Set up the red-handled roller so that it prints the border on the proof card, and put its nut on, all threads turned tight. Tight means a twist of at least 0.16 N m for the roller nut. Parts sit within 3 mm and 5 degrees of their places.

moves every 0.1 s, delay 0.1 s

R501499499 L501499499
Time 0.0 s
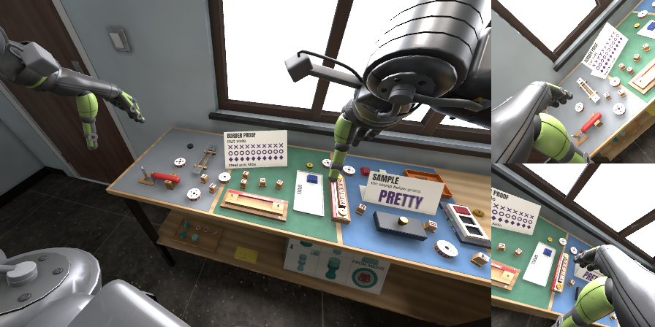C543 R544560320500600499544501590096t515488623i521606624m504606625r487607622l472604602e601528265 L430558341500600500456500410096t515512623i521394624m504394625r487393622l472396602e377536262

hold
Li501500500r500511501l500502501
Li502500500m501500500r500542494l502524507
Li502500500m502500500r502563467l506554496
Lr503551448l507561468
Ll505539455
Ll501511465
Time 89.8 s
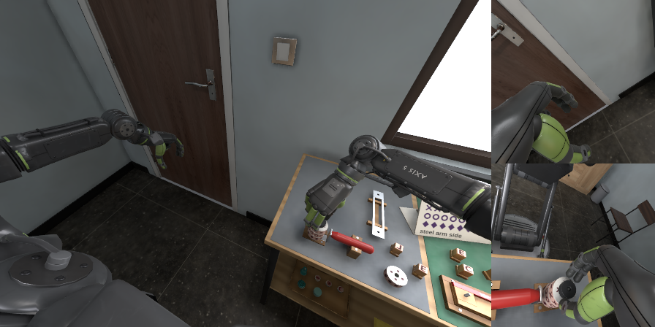C543 R552622323500600500415500448034t515522624i524571625m506572626r490540566l479539560e600561271 L433615381500600500455500410060t515491625i524416625m506416626r490460566l478461559e384554295

R501498498501502500500
R501498498501503500500i500496500m500494500
R501499498500504500500t500499500i500496500m500495500
R500499499500504500500i500496500m500496500
R500499499500503500500i500496500m500495500
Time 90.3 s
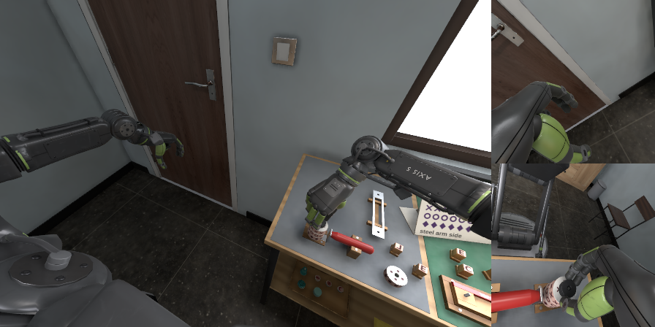C543 R552622322500600501412500452024t515525624i524565625m506563625r490540566l479539560e601561270 L433615381500600500455500410060t515491625i524416625m506416626r490460566l478461559e384554295

R501499499500503500500i500496500m500501500
R501499499500504500500i500495500m500501500
R501499498500504500500i500498500
R501499498500503500500t501510498i499497499m500494498r500500498l500500499
R501499499500503500500t501517496i499494498m500491497r500500497l500500497
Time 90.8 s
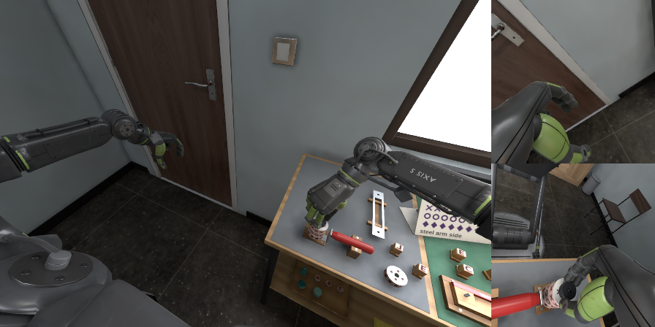C543 R552622322500600500409500458022t515525624i524562626m506563625r490540566l479539560e603561269 L433615381500600500455500410060t515491625i524416625m506416626r490460566l478461559e384554295

R500499499501503500500t501513497i499495498m500493498l501500497
R500499499501503500500t501514497i499494498m500493498r500500497
Rt501516496i499492497m499492497r500500497l501501497
R500499499500501501500t502518495m499491496
Rt502520495i498490497m499489496r500500497l500500498
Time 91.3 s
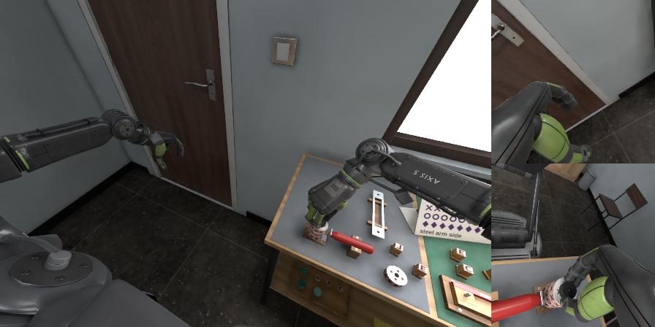C543 R552622323500600501408500461019t515527624i524561625m506561625r490540561l479540555e604561268 L433615381500600500455500410060t515491625i524416625m506416626r490460566l478461559e384554295

R500499499500500500500t502520494m500489496r500500497l500500498
R500499499500501500500t502521494i498490497l500500498
R500499499500505500500m500489495r500501497l500501498
R500499498500510500500t502522493i499489496m499488495l500501498
R501499498500513500500
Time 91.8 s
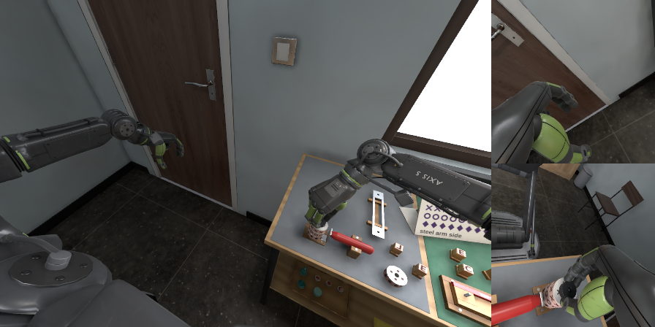C543 R552622322500600500405500469018t514527624i524560625m506561626r490541557l479540552e605561267 L433615381500600500455500410060t515491625i524416625m506416626r490460566l478461559e384554295

R501499499500514500500t504525492i498488496m499487494r500501499l500501499
R500499499500513500500t505526491m500486493
R500499499500512500500t507526491r499501499
R500499499501508500500r499501499
Rt509527491m498485493r499502499
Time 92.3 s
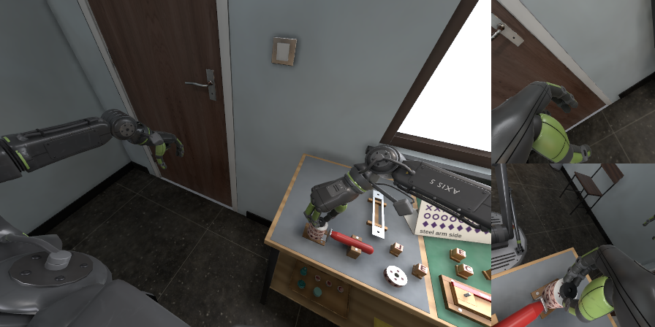C543 R552622323500600500401500490018t511527624i525559625m508562625r490542556l478541551e609560263 L433615381500600500455500410060t515491625i524416625m506416626r490460566l478461559e384554295

hold
hold
R500499499500505500500t511527491
R500499499500509500500
hold
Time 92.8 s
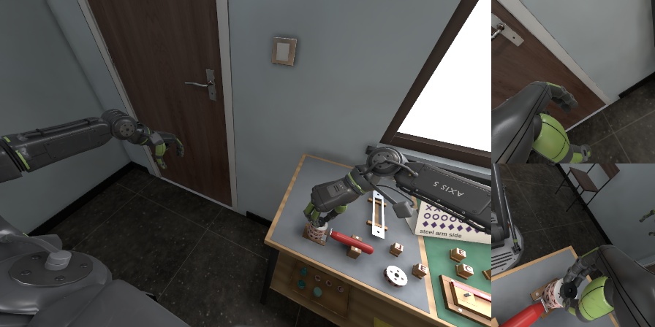C543 R552622323500600501400500496017t510528624i525559625m506562626r490543556l478541551e611560261 L433615381500600500455500410060t515491625i524416625m506416626r490460566l478461559e384554295

Rt512527491
R500499499500501500500
Rt513527490
Rt510521494i498492497m499488495
Rt503507499i499497499m500496499
Rt499499500i500501500m500501500
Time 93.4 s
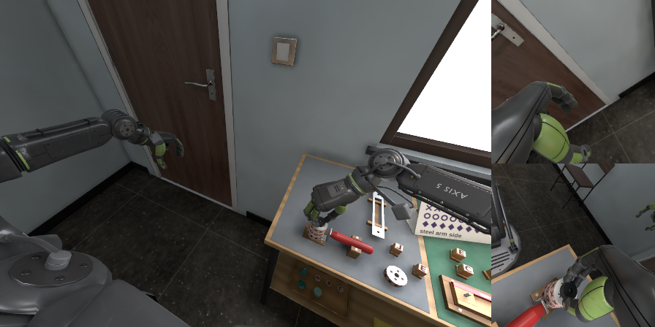C543 R552622323500600500400500497018t511527624i525559625m506562626r490543556l478541551e611560261 L433615381500600500455500410060t515491625i524416625m506416626r490460566l478461559e384554295

Rt500497500i500503500m500503500
Rt501496500i500505500m500505500
Rt503492500i500513500m500511500r500498504l500500503
Rt504495500i499512500m500508500r500499503l500499503
Rt503499500i499507500r500498507l501498506
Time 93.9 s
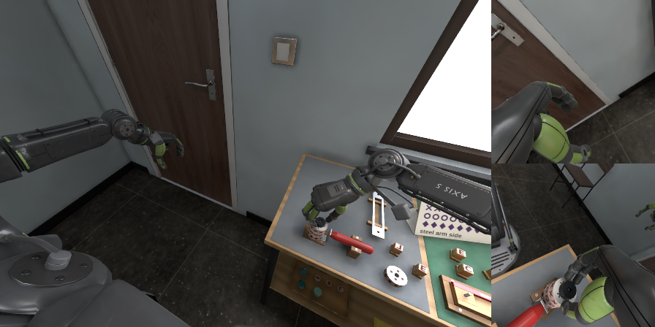C543 R552622323500600500400500498037t513519624i525571625m506572626r490542559l478541553e611560261 L433615381500600500455500410060t515491625i524416625m506416626r490460566l478461559e384554295

Rt502502500r500500504l500499503
Rr500500504l500500503
Rt501501500r500500502l500500502
Rr500500502
Rr500500502
Rl501500501
Rr500499501
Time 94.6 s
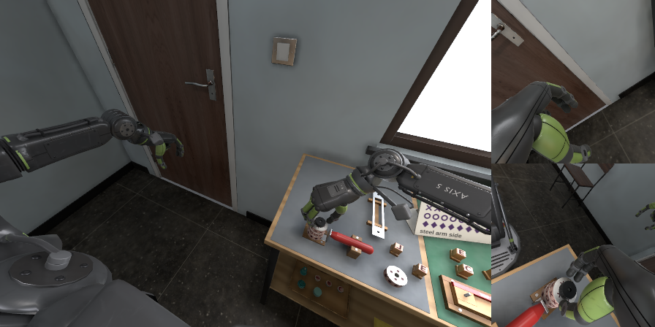C543 R552622323500600501400500498036t515521624i524572625m506573626r490541565l478540559e611560261 L433615381500600500455500410060t515491625i524416625m506416626r490460566l478461559e384554295

R501497498t500494500i500506500m500506499
R501488498t500483500i500517500m500517499r500499501l500499501
R500477498m500516500
R499463496
R497455492i500503500
R492455482
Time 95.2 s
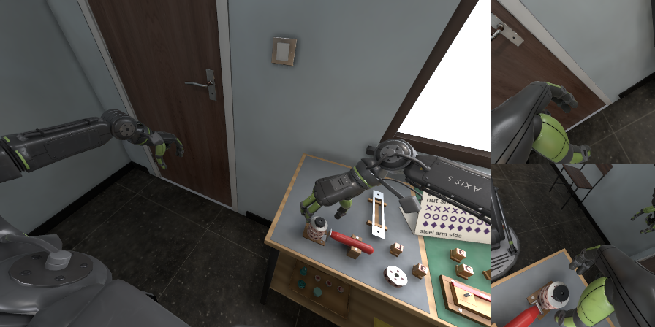C543 R552610322500600501400500498069t515505624i524589625m506589626r490540566l478539560e612552259 L433615381500600500455500410060t515491625i524416625m506416626r490460566l478461559e384554295

R488460475e507474488
R490471476
R492482482
R496492490
R499497496500500501500
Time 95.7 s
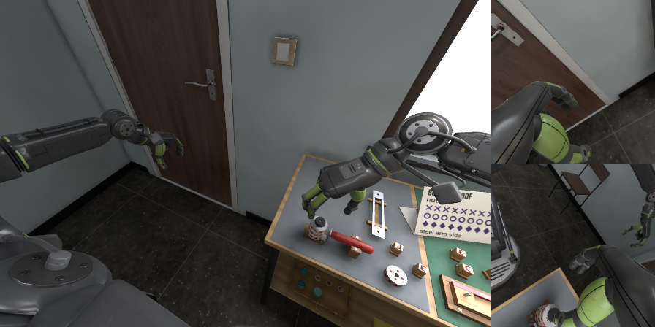C543 R547594312500600501400500498070t515504624i524589625m506590626r490540566l478539560e615543255 L433615381500600500455500410060t515491625i524416625m506416626r490460566l478461559e384554295

hold
hold
hold
hold
hold
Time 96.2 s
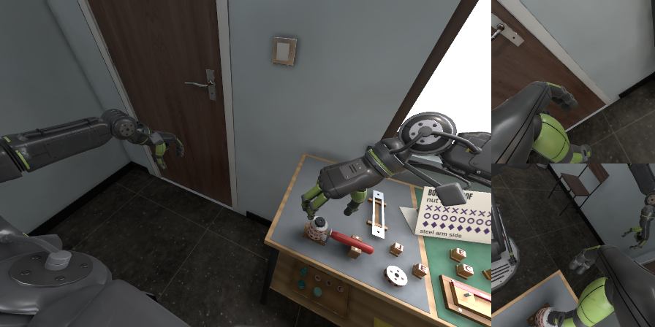C543 R547594311500600501400500498070t515504624i524589625m506590626r490540566l478539560e616544254 L433615381500600500455500410060t515491625i524416625m506416626r490460566l478461559e384554295

hold
hold
hold
hold
hold
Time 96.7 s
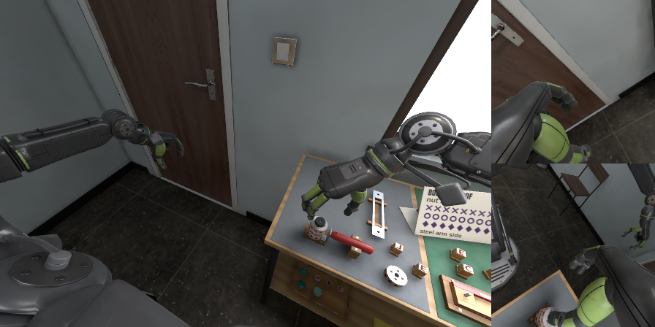C543 R547594311500600501400500498070t515504624i524589625m506590626r490540566l478539560e616544254 L433615381500600500455500410060t515491625i524416625m506416626r490460566l478461559e384554295

done
